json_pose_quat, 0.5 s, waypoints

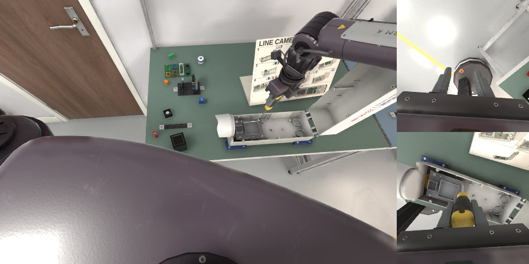R 558 -117 1052, -1 0 -100, 75 -66 0, 31. L 108 539 1054, -1 0 -100, 87 -50 0, 44. Base. Head 20 66. Camera 110 23 1600, 38 14 -91, 34 -94 0
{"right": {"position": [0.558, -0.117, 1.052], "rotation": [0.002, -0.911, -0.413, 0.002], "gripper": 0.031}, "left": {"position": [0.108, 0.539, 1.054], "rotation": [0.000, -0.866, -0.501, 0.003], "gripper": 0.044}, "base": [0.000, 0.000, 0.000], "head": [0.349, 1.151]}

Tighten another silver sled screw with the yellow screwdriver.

{"right": {"position": [0.560, -0.117, 1.045], "rotation": [-0.001, -0.726, -0.688, 0.002], "gripper": 0.000}}
